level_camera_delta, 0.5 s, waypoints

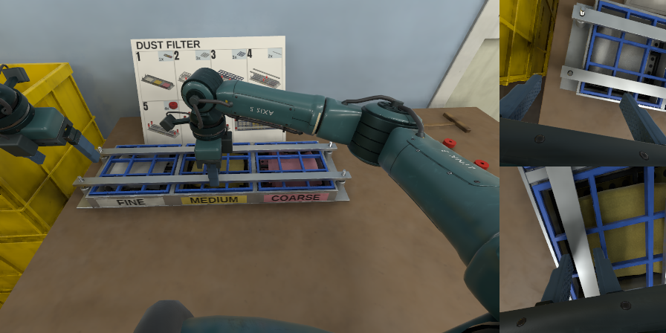R -81 399 399, 0 100 0, -3 0 100, 28. L -367 316 369, 0 94 34, 100 -1 3, 100. Base. Head -17 43. Camera 460, 0 68 73, 100 0 0

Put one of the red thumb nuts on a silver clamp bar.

R500487500500500500500 L500500500 B500500500
